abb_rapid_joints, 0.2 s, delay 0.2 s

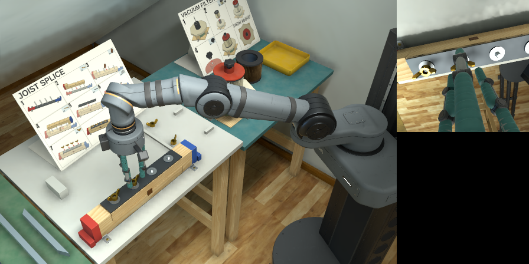R joints 10 8 65 32 -30 100 -17, 702 -185 125, 0 0 -100, -52 -85 0, 44. Torso joints 709. Base. Camera 820 678 1107, -26 -68 -69, -93 36 -1
MoveAbsJ [10.2,7.9,65.4,31.6,-30.4,99.7,-17.3], vmax, fine, tool0;
g_MoveTo 44.2;
Set_torso [708.8];
Set_base [0.0,0.0,0.0];

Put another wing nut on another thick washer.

MoveAbsJ [13.7,11.0,58.1,40.5,-28.5,95.6,-30.2], vmax, fine, tool0;
Set_base [-0.1,0.2,0.0];
